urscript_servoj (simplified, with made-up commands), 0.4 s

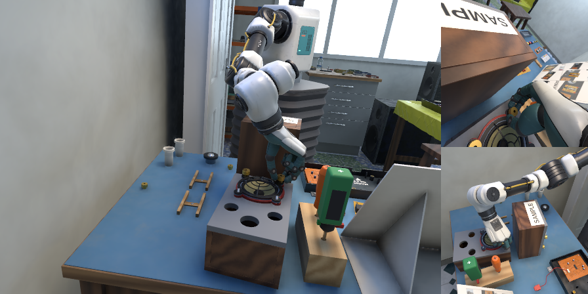R joints 42 45 54 67 -101 -83, 468 -522 136, -3 -6 -100, 42 90 -7, 12, tips 16 36 123, 24 63 125, 6 64 125, -10 42 56, -22 42 51. Torso joints 391. Base. Camera 892 -1044 456, -73 58 -36, 60 80 7
servoj([0.7415, 0.7848, 0.9489, 1.1615, -1.7673, -1.4423])
rq_move(222)
set_thumb([0.016, 0.036, 0.123])
set_index([0.024, 0.063, 0.125])
set_middle([0.006, 0.064, 0.125])
set_ring([-0.010, 0.042, 0.056])
set_little([-0.022, 0.042, 0.051])
set_torso([0.391])
set_base([0.000, 0.000, 0.0000])

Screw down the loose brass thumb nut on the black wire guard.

servoj([0.4730, 0.8948, 1.2668, 1.2641, -1.4831, -0.9223])
rq_move(255)
set_thumb([0.020, 0.071, 0.104])
set_index([0.021, 0.044, 0.118])
set_middle([0.005, 0.046, 0.116])
set_ring([-0.010, 0.041, 0.062])
set_little([-0.021, 0.040, 0.055])
set_base([0.000, 0.000, -0.0003])
